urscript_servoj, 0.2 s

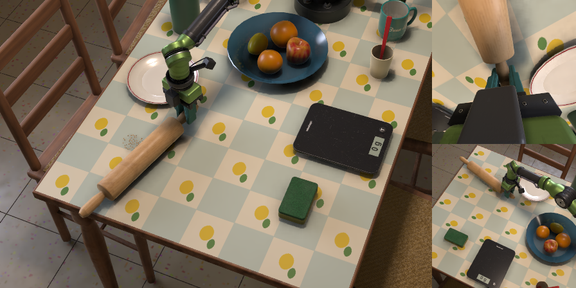R joints 18 64 -2 46 -20 84 -26, 561 -184 783, 0 3 -100, -32 -95 -3, 24. Camera 1575 419 2180, -54 -28 -79, -40 91 -5
servoj([0.3111, 1.1088, -0.0413, 0.8067, -0.3533, 1.4600, -0.4494])
rq_move(190)

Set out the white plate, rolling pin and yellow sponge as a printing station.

servoj([0.3097, 1.0618, -0.0534, 0.9131, -0.2948, 1.3639, -0.2942])
rq_move(255)
